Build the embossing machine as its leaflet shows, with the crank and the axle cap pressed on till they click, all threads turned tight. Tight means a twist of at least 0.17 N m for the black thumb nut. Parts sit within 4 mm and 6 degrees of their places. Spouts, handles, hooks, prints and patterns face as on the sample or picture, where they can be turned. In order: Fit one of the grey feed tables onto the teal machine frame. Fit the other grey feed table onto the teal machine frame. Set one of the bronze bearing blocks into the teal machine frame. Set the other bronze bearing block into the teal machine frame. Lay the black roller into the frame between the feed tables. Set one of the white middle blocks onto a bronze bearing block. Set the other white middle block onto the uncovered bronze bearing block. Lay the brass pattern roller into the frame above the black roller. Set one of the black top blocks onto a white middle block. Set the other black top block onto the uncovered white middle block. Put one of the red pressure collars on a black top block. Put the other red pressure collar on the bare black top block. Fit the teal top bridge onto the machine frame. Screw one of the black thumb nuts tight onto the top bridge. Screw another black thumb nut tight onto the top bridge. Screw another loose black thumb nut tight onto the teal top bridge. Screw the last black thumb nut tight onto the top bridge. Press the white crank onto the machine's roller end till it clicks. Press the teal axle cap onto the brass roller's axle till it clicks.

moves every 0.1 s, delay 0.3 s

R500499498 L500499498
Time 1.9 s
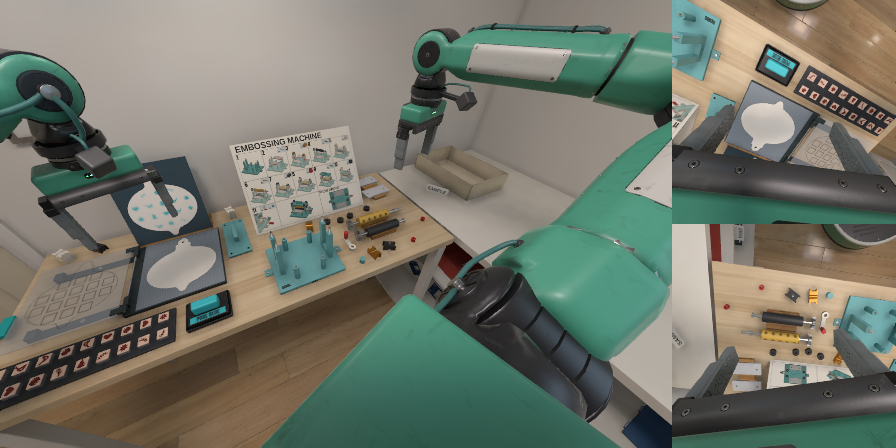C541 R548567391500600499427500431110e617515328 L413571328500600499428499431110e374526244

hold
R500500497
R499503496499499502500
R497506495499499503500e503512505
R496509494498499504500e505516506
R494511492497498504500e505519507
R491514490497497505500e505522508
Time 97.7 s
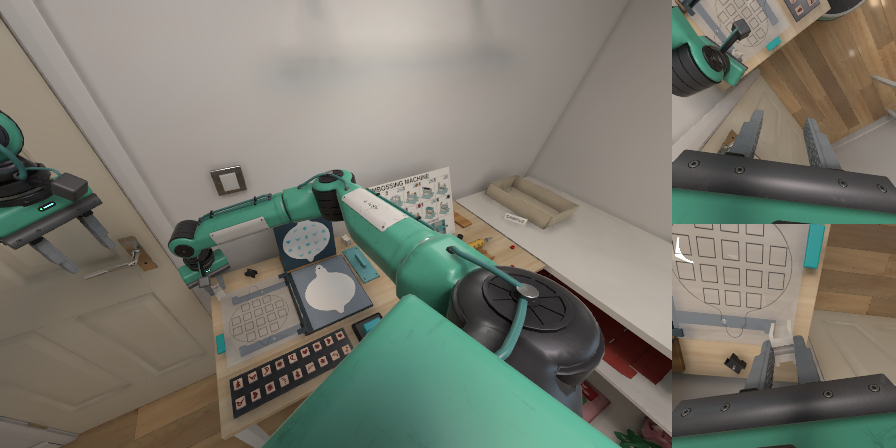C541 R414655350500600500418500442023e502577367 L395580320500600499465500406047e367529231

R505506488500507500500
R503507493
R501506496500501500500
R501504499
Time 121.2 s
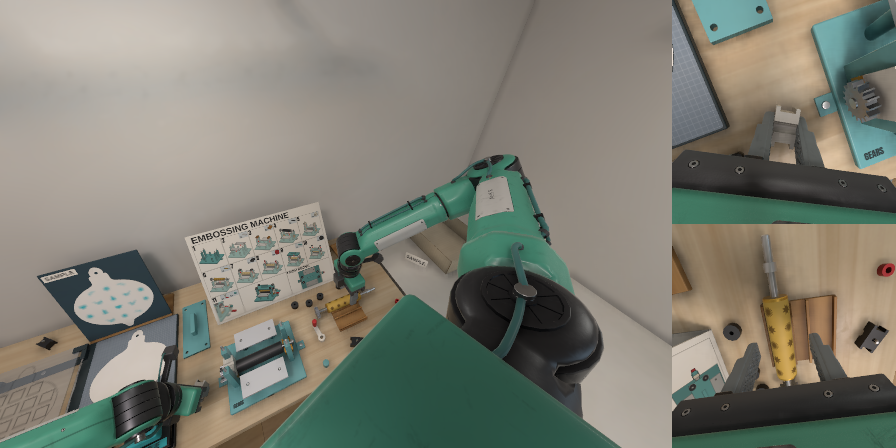C541 R511673362501600499546499411057e589568366 L413685296504593536600499491023e359580220

hold
L500498498499499500500
L500495498497500500500
L500491499493500500512e502488513
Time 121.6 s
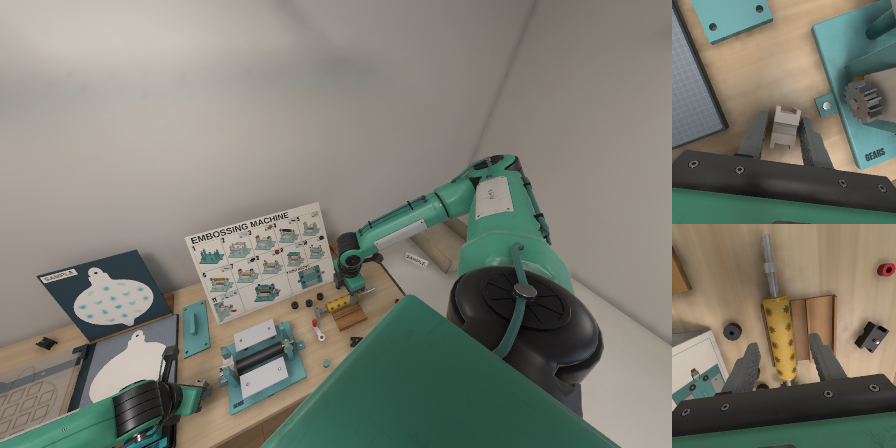C541 R511673362501600499546499411057e589568366 L413686296504593535600499492036e360580220

L500485499489500501500
L500482499485500502500
R500499499 L500479499484500502500
L500481498485500501500
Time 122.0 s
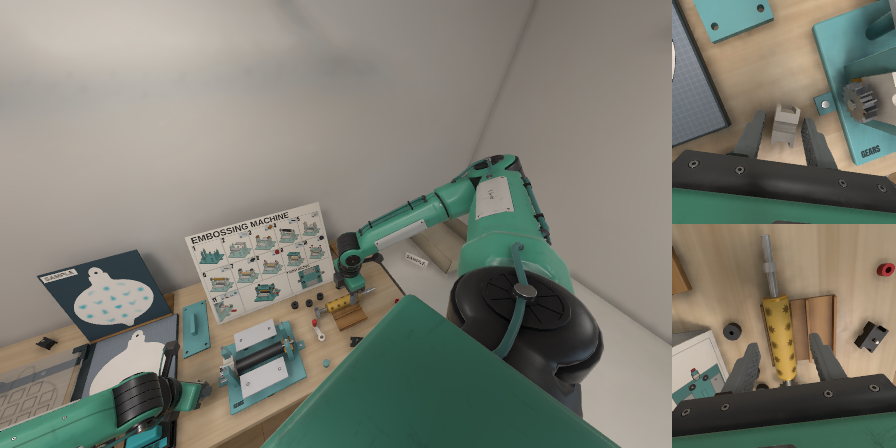C541 R511673362501600499546499411057e589568366 L413682296503596526600499492048e360575225

L500484497488500501500
L500489498492500501500
L500494498495500500500e504493509
L500497499497500500500
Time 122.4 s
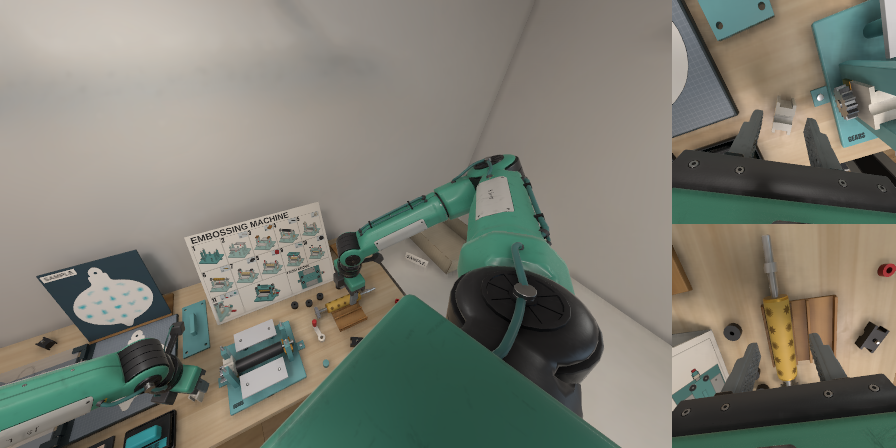C541 R511673361501600499546499411057e589568365 L412675296501600505600499492048e363566234

hold
hold
L500499498
hold
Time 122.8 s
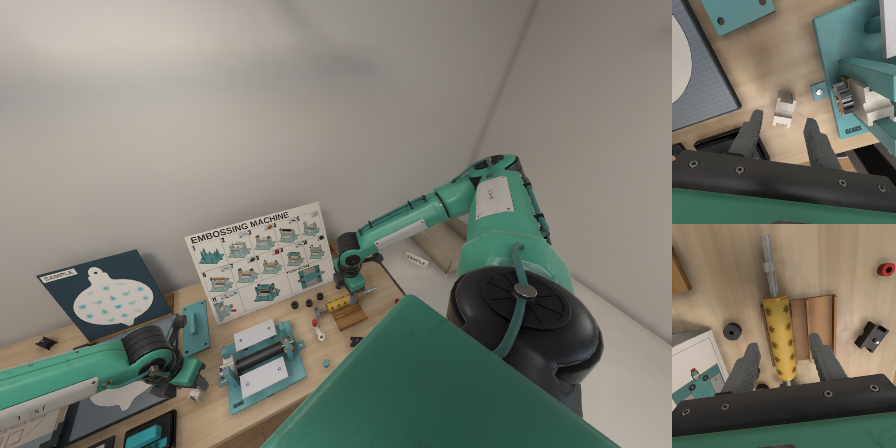C541 R511673361501600499546499411057e589568366 L413673296501600500600499492048e364563237

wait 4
L499500499
hold
L500500499
hold
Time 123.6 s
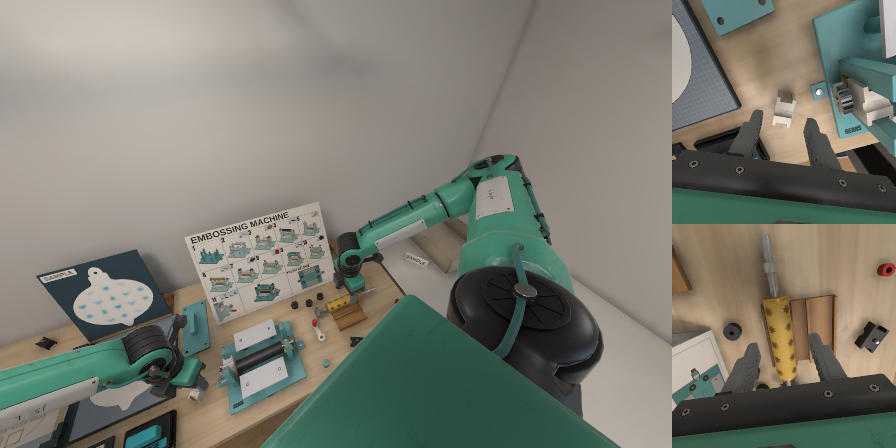C541 R511673361501600499546499411057e589568366 L412673296501600500600499492048e364563237

hold
L500503498500500500489
L500507498500501500500
L500512498
L500514498500501500500
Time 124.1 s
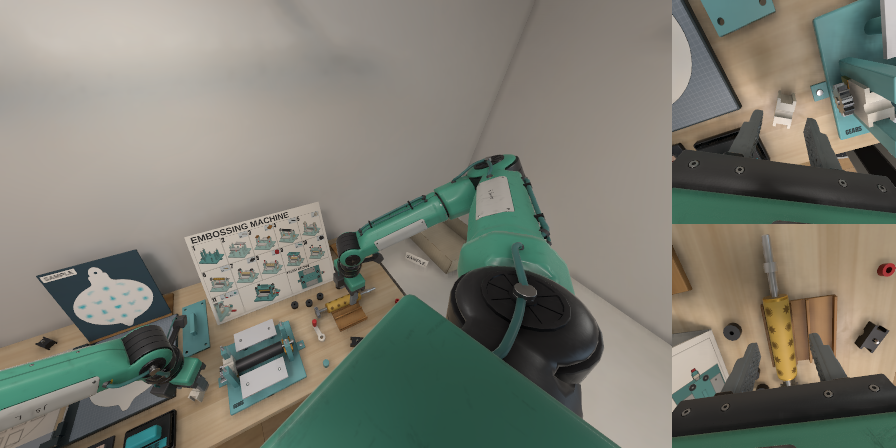C541 R511673361501600499546499411057e589568366 L412674296501600500600499492036e364564237

L500513497
L500511498
L501508499
L501504499
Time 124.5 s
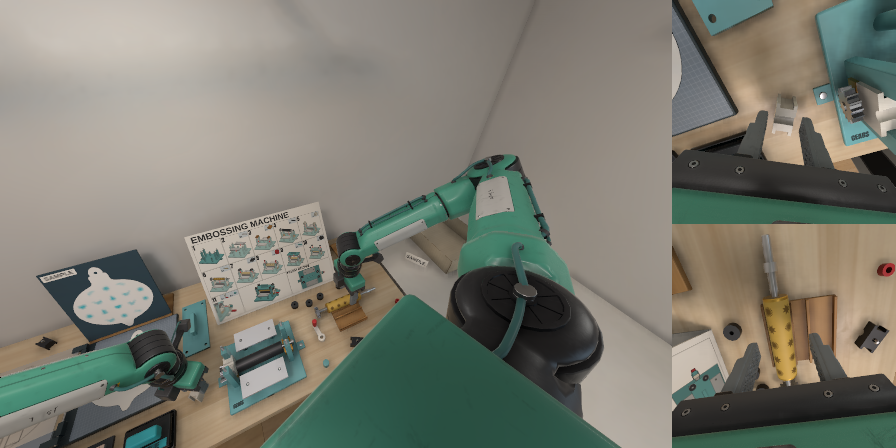C541 R511673361501600499546499411057e589568366 L412680295501600500600499491037e365568237

L500501499
hold
L500499499500500500463
hold
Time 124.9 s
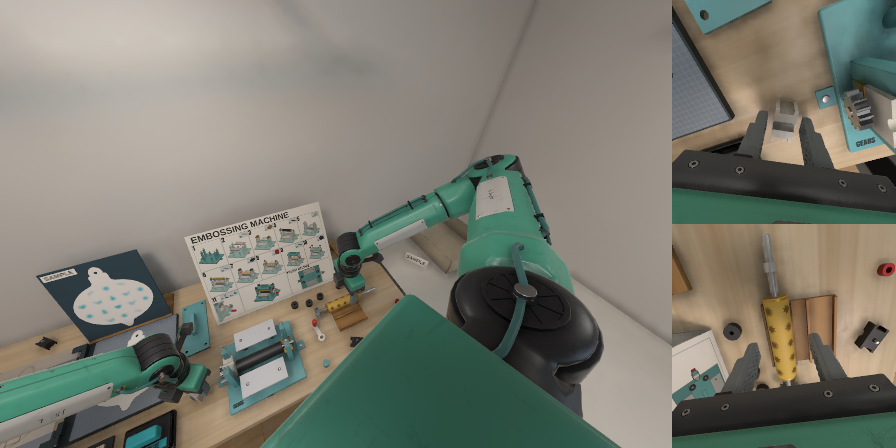C541 R511673361501600499546499411057e589568366 L413682295501600500600499491037e365570238

hold
hold
hold
L500494498
